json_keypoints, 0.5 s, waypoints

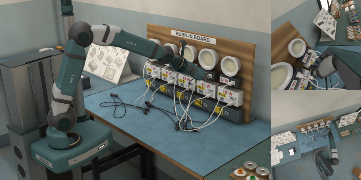R 336 579 244, -22 86 -46, 91 1 -41, 3, tips 15 34 124, 16 59 125, 7 45 63. Base. Camera 1169 -713 802, -65 66 -38, 73 68 -5
{"arm": {"points": [361.5, 475.4, 299.2, 325.0, 578.8, 248.9, 346.1, 579.1, 239.6], "thumb": [15.0, 34.3, 124.2], "index": [15.7, 59.4, 125.1], "middle": [6.8, 45.4, 62.6]}, "base": [0.0, 0.0, 0.000]}

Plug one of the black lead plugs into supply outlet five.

{"arm": {"points": [388.4, 505.4, 263.7, 354.2, 608.3, 211.1, 371.5, 607.0, 201.2], "thumb": [17.0, 52.5, 117.6], "index": [18.7, 42.2, 118.3], "middle": [6.8, 45.4, 62.5]}, "base": [0.1, 0.0, 0.000]}
